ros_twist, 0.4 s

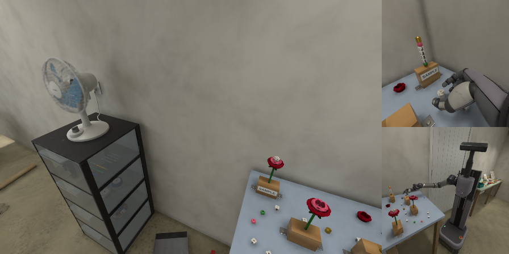R 441 -555 842, 81 14 -57, 16 -99 -1, 19, tips 13 17 104, 13 62 105, 5 36 63, -8 34 56. Base. Camera 139 14 1387, 85 16 -50, 19 -98 0

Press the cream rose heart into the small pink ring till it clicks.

twist: {linear: {x: 0.005, y: -0.004, z: -0.008}, angular: {x: 0.01, y: 0.00, z: -0.01}}
gripper: {position: 0.019}
thumb: {thumb_x: 0.000, thumb_y: 0.000, thumb_z: 0.000}
index: {index_x: 0.000, index_y: 0.000, index_z: 0.000}
middle: {middle_x: 0.000, middle_y: 0.000, middle_z: 0.000}
ring: {ring_x: 0.000, ring_y: 0.000, ring_z: 0.000}
cmd_vel: {linear: {x: 0.000, y: 0.000}, angular: {z: 0.000}}
